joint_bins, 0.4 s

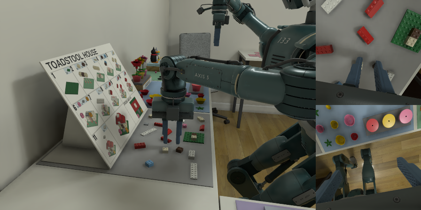R joints 133 53 -95 116 -54 104 -114, 329 -208 258, 0 0 -100, 0 -100 0, 110. L joints 90 66 -90 103 90 -89 -44, 446 333 33, 0 -1 -100, -99 -14 0, 25. Torso joints 253. Base. Camera 367 942 363, 18 -92 -35, -98 -20 1

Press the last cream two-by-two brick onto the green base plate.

128 128 128 128 128 128 128 255 127 125 128 117 127 128 125 57 128 128 128 128
